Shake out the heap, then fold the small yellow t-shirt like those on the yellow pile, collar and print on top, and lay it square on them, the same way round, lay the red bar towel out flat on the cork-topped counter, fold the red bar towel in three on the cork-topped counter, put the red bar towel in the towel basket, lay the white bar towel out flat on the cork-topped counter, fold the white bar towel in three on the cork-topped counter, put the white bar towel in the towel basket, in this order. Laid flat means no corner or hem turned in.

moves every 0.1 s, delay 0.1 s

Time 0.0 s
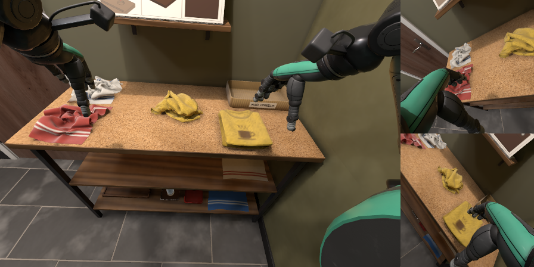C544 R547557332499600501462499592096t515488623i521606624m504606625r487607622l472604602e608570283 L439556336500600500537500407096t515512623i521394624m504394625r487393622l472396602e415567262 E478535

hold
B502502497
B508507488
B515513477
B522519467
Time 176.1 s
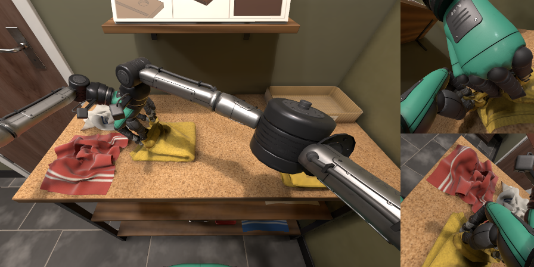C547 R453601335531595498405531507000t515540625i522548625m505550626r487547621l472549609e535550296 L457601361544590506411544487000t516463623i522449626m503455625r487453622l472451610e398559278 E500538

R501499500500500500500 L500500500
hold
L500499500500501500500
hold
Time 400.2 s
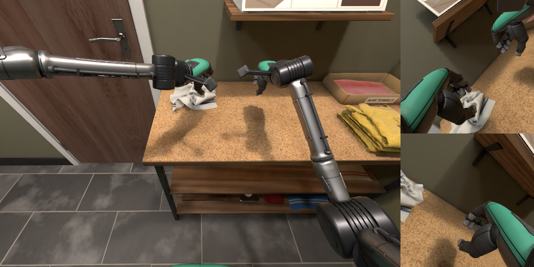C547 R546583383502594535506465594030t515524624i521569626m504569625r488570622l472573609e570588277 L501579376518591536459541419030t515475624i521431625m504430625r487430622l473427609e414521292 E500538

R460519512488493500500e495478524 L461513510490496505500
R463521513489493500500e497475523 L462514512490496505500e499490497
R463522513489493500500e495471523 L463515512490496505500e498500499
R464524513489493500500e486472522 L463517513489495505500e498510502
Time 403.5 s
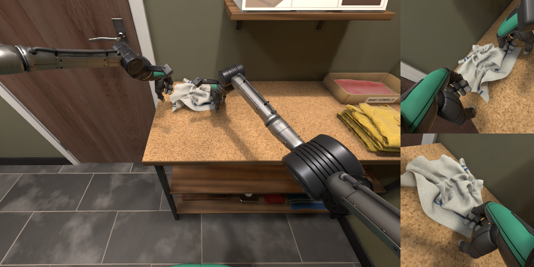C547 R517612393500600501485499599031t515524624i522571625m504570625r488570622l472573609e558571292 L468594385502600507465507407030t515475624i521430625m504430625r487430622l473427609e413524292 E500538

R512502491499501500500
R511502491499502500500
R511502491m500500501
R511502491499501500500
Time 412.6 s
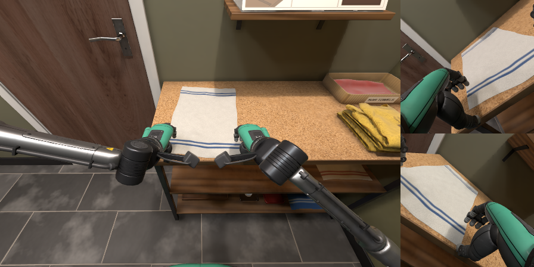C548 R530603331498596529494471595047t515516624i521578625m504578625r488579622l472581609e597593245 L477604332502596529493529405068t515494625i521412626m504412625r487412622l473411609e398529283 E500538

R500499507 L500499506 B492499500
R499498508 L500499508 B490499500
R499499511 L499499511 B488499500
R499500513e498498509 L499499513 B487499500
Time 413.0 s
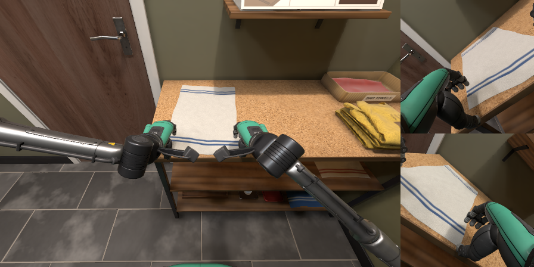C547 R530603334498596529494471595047t515516624i521578625m504578625r488579622l472581609e596594248 L477604335502596529493529404068t515494625i521412626m504412625r487412622l473411609e398529284 E500538

R499499514 L498499515 B486499500
R499500514 L499500515 B485499500
R499500514 L498500514 B485498500
R499499514 L498499514 B485498500
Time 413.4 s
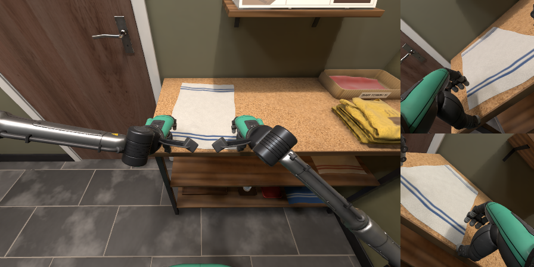C547 R529603342498596529493471596047t515516624i521578625m504578625r488579622l472581609e594593252 L477605342502596529493529404068t515494625i521412626m504412625r487412622l473411609e399529284 E500538

R500499514 L499499514 B486499500
R499500513 L499500512 B487499500
R499499511 L499500511e502497502 B489499500
R499500509 L500500509e502497502 B491499501
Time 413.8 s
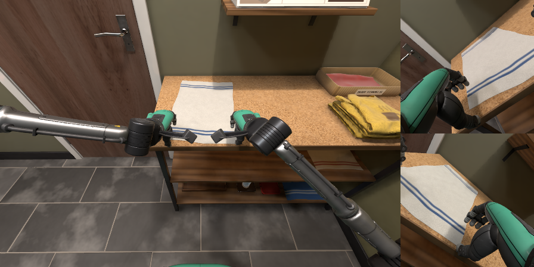C547 R529603347499596529493471595047t515516624i521578625m504578625r488579622l472581609e592593256 L476605348502596529493529404068t515494625i521412626m504412625r487412622l473411609e401529285 E500538

R500500507 L500499507e501498501 B493499500
R500500504 L499499505e500499500 B495500500
R500500502 Le500499500
R499500501
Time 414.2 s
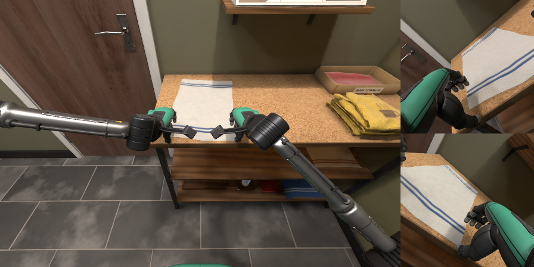C547 R529603349498596529494471595047t515516624i521578625m504578625r488579622l472581609e591593257 L476604350502596529493529405068t515494625i521412626m504412625r487412622l473411609e401528286 E500538

hold
hold
hold
hold
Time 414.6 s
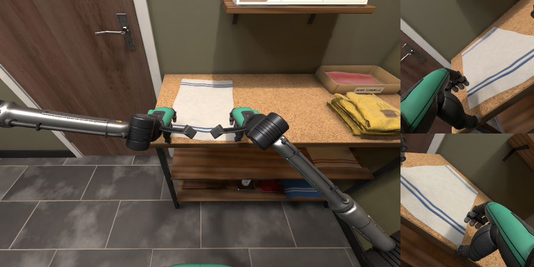C547 R529603349498596529494471595047t515516624i521578625m504578625r488579622l472581609e591593257 L476604350502596529493529404068t515494625i521412626m504412625r487412622l473411609e401528285 E500538

hold
hold
R500502500501500500500 L500502500501500500500
R500505500502500500500 L500505499502500500500
R500509499503500500500 L500509499503500500500
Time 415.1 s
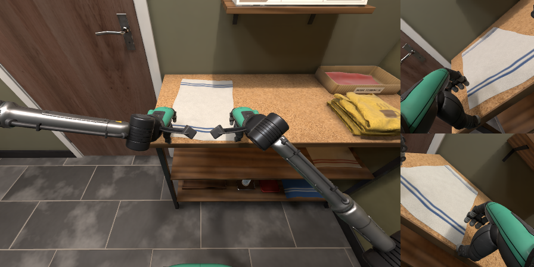C547 R529603349498595530494470595047t515516624i521578625m504578625r488579622l472581609e591593256 L476605350502596529493529405068t515494625i521412626m504412625r487412622l473411609e401528285 E500538

R500510499503500500500 L499511499503500500500
R500511500504500500500 L499512499503500500500
R500512499504500501500 L500512499504500499500
R500511499504500501500 L500512499504500499500
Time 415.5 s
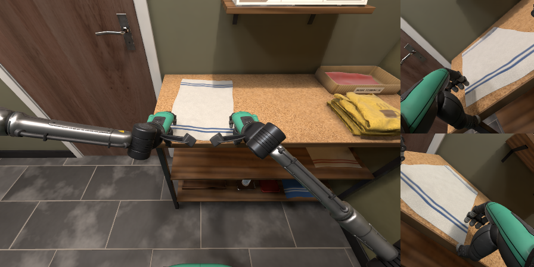C547 R529608349498594535494465593047t515516624i521578625m504578625r488579622l472581609e592595252 L476610350502594534494534406068t515494625i521412626m504412625r487412622l473411609e401533286 E500538

R500511499503500500500 L500511499504500500500
R500511499503500500500 L500511499504500500500
R500511500504500500500 L500511499504500500500
R500509500503500500500 L499510499503501500500e498512498
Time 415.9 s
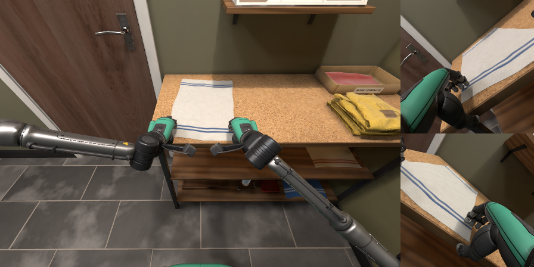C547 R529613349498592539494461592047t515516624i521578625m504578625r488579622l472581609e592596249 L476614350503592539494539408068t515494625i521412626m504412625r487412622l473411609e402537286 E500538

R500506499502500500500 L499507499e497512497
R500503499 L500503499501500500500
Rm500500501
hold
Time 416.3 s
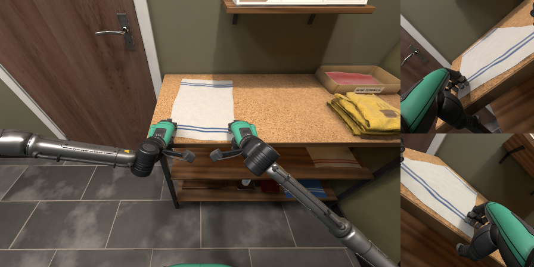C547 R529615349498591542494458590048t515516624i521579625m504579625r488579622l472581609e592596247 L476616350503590543493543410068t515494625i521411626m504411625r487412622l473411609e401541286 E500538

Rm501498501 Lm500502500
Rt500503500i500497500m501497500r500497500l500496500 L500501500t500498500i500502500m500503500r500503500l500501500
R500501499t500505500i500495500m500495500r500495500l500494500 L500501499t500496500i500504500m500505500r500505500l500504500
R500500498m500495500r500495500l500494500 L500500498r500505500l500503500
R500500497t500504500i500495500m500495500r500495500l500494500 L500500496t500496500i500505500m500505500r500505500l499500499
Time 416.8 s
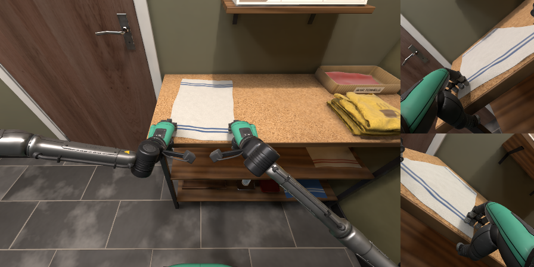C547 R529615349498590543494457590044t515518624i521576625m504578625r488576622l472577609e592596247 L476616350503590543493543410066t515493625i521412625m504411625r487414622l473414610e401541286 E500538

R500500496t500504500i500495500m500494500r500495500l500494500 L500500496t500496500i500505500m500505500r500505500l499497498
R500500496t500504500i500495500r500495500l500494500 L500499496t500496500i500505500m500505500r500505500l499496498
R500500496t500504500i500495500m500494500r500495500l501495500 L500499496t500496500i500505500m500505500r500505500l499492498
R500500496t500504500i500495500m500494500r500495500l501495500 L499499497t500496500i500505500m500505500r500505500
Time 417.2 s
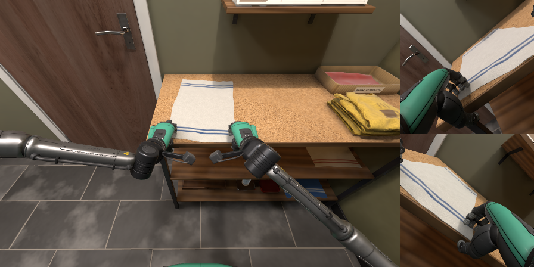C547 R529614347498590543494457590033t515524624i521571625m504573626r488569622l472569609e592596246 L476616348503590543493543410056t515487625i521417625m504416625r487421622l473417611e401541285 E500538

R500499496t500504500i500494500m500494499r500495500l500495500 L500499497t500496500i500505500m500505500r500505500
R501499497t500504500i500494500m500493499r500495500l500495500 L500499497t500496500i500505500m500505500r500505500
R501500497t500505500i500494500m500494500r500495500l500495500 L500499496t500496500i500505500m500505500r500505500
R500499496t500505500i500493500m500495500r500495500l500495500 L500499496t500496500i500505500m500506500r500505500
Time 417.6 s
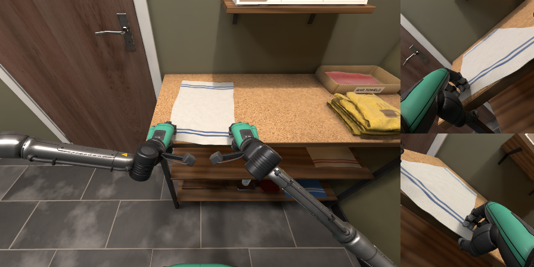C547 R529613346498591542494458590023t515528624i521565626m504567625r488563622l472562609e593596245 L476615346503591542493542410047t515483625i521422626m504420626r487428622l472410609e400541285 E500538

R500499496t500504500i500493500m500494500r500495500l500495500 L500499497t500496500i500505500m500506500r500505500
R500500497t500505500i500492499m500494499r500495500l500495500 L500499497t500496500i500506500m500506500r500505500
R500500497t500505500i500492499m500494500r500495500l500495500 L500499497t500496500i500506500m500506500r500505500
R500500497t500505500i500492499m500494500r500495500l500495500 L500499497t500496500i500506500m500506500r500505500
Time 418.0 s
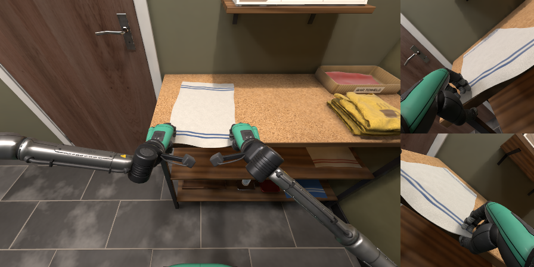C547 R529613345497591542494458590010t515534625i521558626m504561625r488556622l472556609e593596244 L476615345503591542493542410036t515478625i521428626m504426626r487434622l472410609e399541284 E500538

R500500498t500505500i500493499m500495500r500495500l500495500 L500499497t500496500i500507500m500506500r500505500
Rt500505500i500493499m500494499r500494500l500495500 L500499497t500496500i500507500m500506500r500505500
R500501499t500505500i500493499m500494500r500494500 L500499497t500495499i500507499m500507499r500505500
R500501498t500506500i500497499m500494499 L500499496t500495500i500508499m500507499r500505500
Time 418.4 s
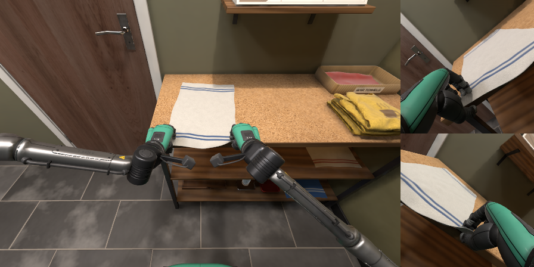C547 R529612344498591542494458590002t515539625i521554626m504556626r487551622l472550609e593596244 L476614344503591542493543410027t515474625i521433626m504431626r487439622l472410609e399541284 E500538

R500501498t500508499m500493499 L499499497t500496500i500508499m500506499r500505500
Rt500511497i499492498m501495498 L499499498t500497500m500505500r500506500
Rt502524490i498485494m501491496 Lt500496500i500506500m500505500r500506500
Rt504535482i497478490m501488493 L500500499t500496500i500506500m500505500r500506500
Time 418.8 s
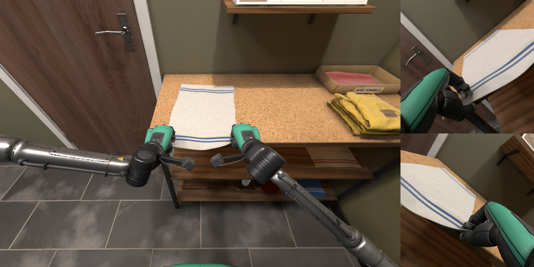C547 R529612343498591542494458590000t515540626i521553626m504554627r487547622l472549609e594596244 L476613342503591542493542410014t515469624i521441626m504439625r488447622l472410609e398540283 E500538

Rt504537480i497476489m501487493 L500500498t500496500i500506500m500505500r500506500
Rt504535481m501490495 L500500498t500496500i500508499m500505500
Lt500496500i500509498m500506500
Lt500495500i500505499m500506500
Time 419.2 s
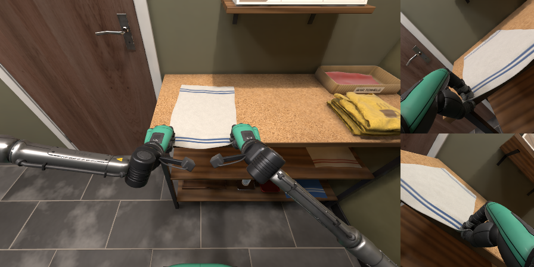C547 R529612343498591542494458590000t515543624i522551626m504550625r487547622l472549609e594596244 L476613342503590543493543410006t515464625i521444627m504444626r487453622l472410609e398540283 E500538

Lt500494500m500507499
Lt500493499m500502498
R500501501 Lt500491499
Lt501484495i499512496m501508497
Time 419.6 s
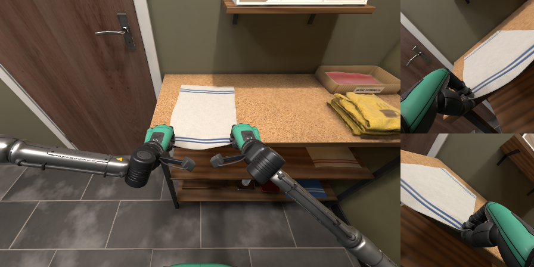C547 R529612343497591542494458590000t515543624i522551626m504550625r487547622l472549609e594596244 L476612342503590543493543410003t515463626i522446627m504444627r488453622l472410609e398540283 E500538

Lt503472488i498518493m501512496l501501500
Lt505464481i497523490m501515494
Ll500501500
Lt504463481i496522490l500502501
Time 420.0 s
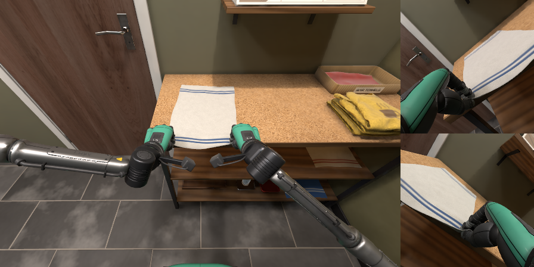C547 R529612343498591542494458590000t515543624i522551626m504550625r487547622l472549609e594596244 L476612342503590543493543410000t515462626i522448626m504447626r487453622l473411609e398540283 E500538

hold
L499503500
Ll500499500
hold
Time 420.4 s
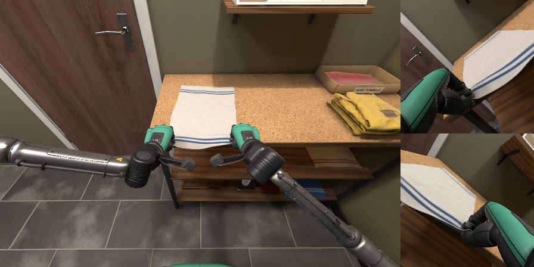C547 R529612343498591542494458590000t515544624i522551626m504550625r487547622l472549609e594596244 L476612342503590543493543410000t515462626i522448626m504448626r488454622l472412610e398540283 E500538

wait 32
R500497500499500500500 L499497500498500500500
R500491500497500500500 L499491500497500500500e499490499
R500484499496500500500 L500484500496500500500
R498480497495500500500 L500479498495500500500
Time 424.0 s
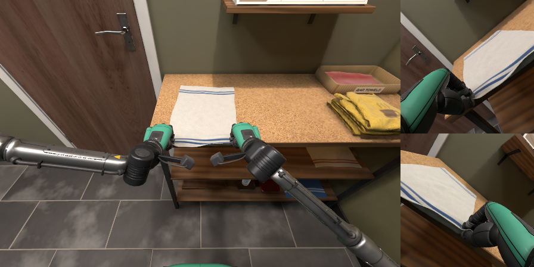C547 R529610343498592540494460591000t515544624i523551626m504550625r487547622l472549609e594596245 L476611341503591540493541409000t515461625i522448626m504449626r488454622l472412610e397538283 E500538

R498478496495500500500e500495515 L499478496494500501500
R499478496494500500500 L499478496494500501500
R499479496494500500500 L500478496495500500500
R499480495494500500500 L500478496495500500500
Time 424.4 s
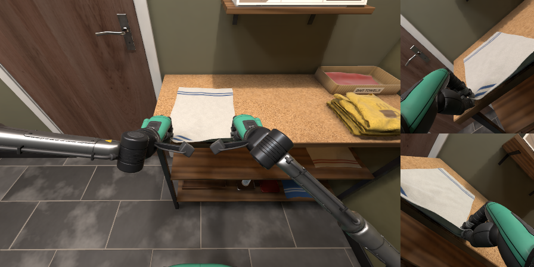C547 R528601341498595532494468595000t515544624i523551626m504550625r487547622l472549609e593594253 L475601339502595532493532406000t515461625i522448626m504449626r488454622l472412610e394531280 E500538

R499479494494500499500 L500478495494500500500e497485495
R499479493494500499500 L499479494494499500500m501510495e497483495
R499479493494500500500 L499479493494500501500
R499480493494500500500 L500480492494500501500
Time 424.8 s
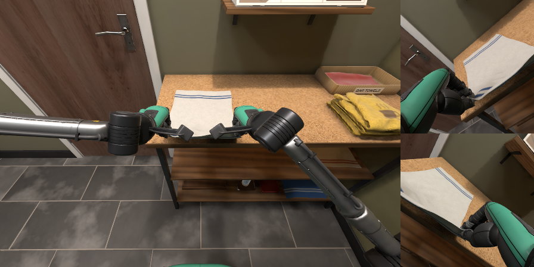C547 R528592338498597524493476597000t515544624i523552626m504550625r487547622l472549609e590592259 L475592337502597524493524403000t515461625i522448626m503451625r488454622l472412610e393525278 E500538

R499483494495500500500 L500484494495500500500t504463481i496522489
R499488495497500500500 L499489496496500500500
R500494497 L499494497
R500498499499500499500
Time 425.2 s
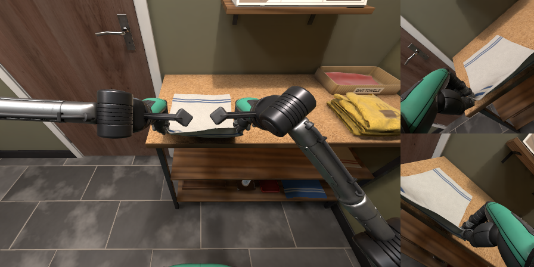C547 R527586335498598518493482598000t515544624i523552626m504550625r487547622l472549609e588591263 L475586334502598517493517402000t516460625i523447626m503451625r488454622l472412610e392522276 E500538

hold
hold
hold
hold
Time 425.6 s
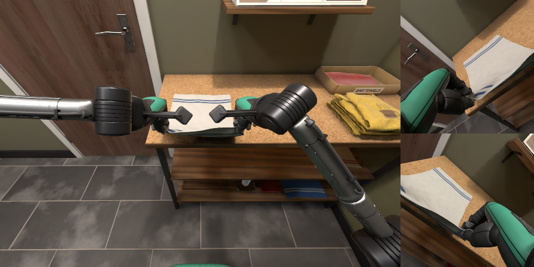C547 R527586335499599517493483598000t514545624i523552626m504550625r487547622l472549609e588591263 L475586334501599517493517402000t516460625i523447626m503451625r488454622l472412610e392522276 E500538

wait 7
Rt505532483
hold
R500499502 L500499503
R500498507 L500497508
R500498512 L500496514
R501498516499500501500 L500496519499500500500
R501498518 L500496522e507496506
